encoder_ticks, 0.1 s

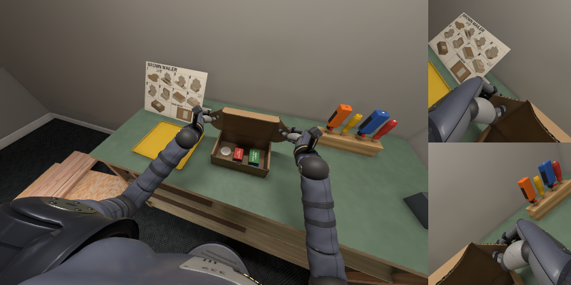R joints 15 8 -16 113 -2 -52 92, 625 -104 1063, 63 69 -34, 74 -68 0, 0, tips 14 36 124, 19 48 125, 5 51 124, -12 55 121, -28 57 109. L joints 14 25 -18 118 -5 -55 110, 616 188 1063, 73 -59 -35, -63 -78 0, 0, tips 15 -43 123, 21 -55 125, 4 -61 125, -13 -69 121, -28 -75 109. Torso joints 765. Base. Head 19 49. Camera 124 26 1474, 62 22 -75, 33 -94 0
2220,2144,1866,3338,2031,1453,3089,0,14,36,124,19,48,125,5,51,124,-12,55,121,-28,57,109,2208,2327,1841,3387,1991,1420,3301,0,15,-43,123,21,-55,125,4,-61,125,-13,-69,121,-28,-75,109,765,0,0,2048,2267,2602

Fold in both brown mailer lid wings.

2207,2079,1808,3346,1793,1387,3231,0,16,48,120,20,39,121,4,48,123,-12,54,121,-28,55,109,2200,2227,1820,3398,1825,1338,3338,0,17,-54,119,20,-45,121,4,-57,123,-13,-68,121,-28,-75,109,765,0,0,2048,2266,2602
